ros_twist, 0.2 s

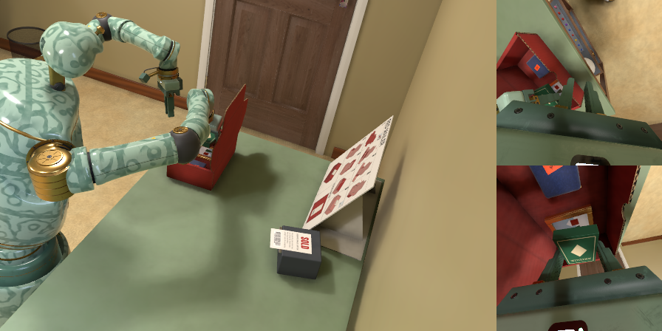R 631 125 846, 32 37 -87, -78 63 -1, 61. L 511 203 897, 6 -20 -98, -5 98 -20, 21. Base. Camera 148 -1265 1830, 34 73 -59, 94 -32 15

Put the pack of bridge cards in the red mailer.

right_twist: {linear: {x: 0.001, y: 0.002, z: -0.137}, angular: {x: 0.00, y: 0.00, z: 0.00}}
right_gripper: {position: 0.047}
left_twist: {linear: {x: 0.000, y: 0.000, z: 0.000}, angular: {x: 0.00, y: 0.00, z: 0.00}}
left_gripper: {position: 0.021}
cmd_vel: {linear: {x: 0.000, y: 0.000}, angular: {z: 0.00}}
